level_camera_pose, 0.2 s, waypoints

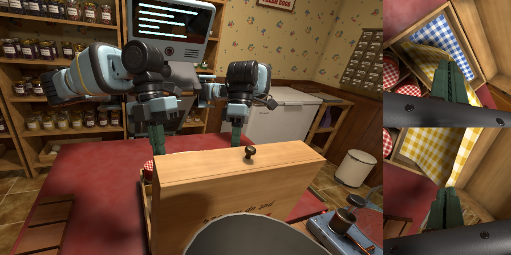R -49 253 362, 24 92 -31, 85 -35 -39, 1. L 152 273 434, 0 92 -40, -41 -36 -84, 2. Base. Camera 468, 5 45 89, 99 -11 0
R488563341524592469585465461001 L538568358500592460459464416002 B500500500

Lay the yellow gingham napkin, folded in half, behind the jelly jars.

R489566338524591467584463460000 L539571356501591459459463416000
